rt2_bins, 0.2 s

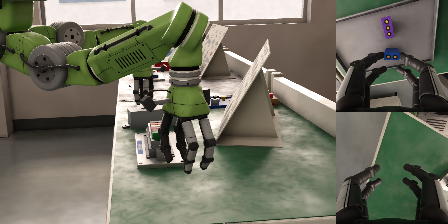R 316 -470 109, 0 0 -100, -11 99 1, 52, tips 18 -34 147, 18 34 146, -18 34 147, -18 -33 146. L 526 337 43, 0 0 -100, -55 -84 0, 30, tips 19 23 147, 18 -24 147, -18 -19 146, -18 19 146. Base. Camera -33 -1210 412, 38 89 -24, 92 -40 -3

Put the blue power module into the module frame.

0 128 128 128 128 128 128 150 128 128 128 128 128 128 128 128 128 128 128 128 128 128 129 128 128 128 228 128 120 125 128 140 123 128 140 123 128 116 123 128 128 128
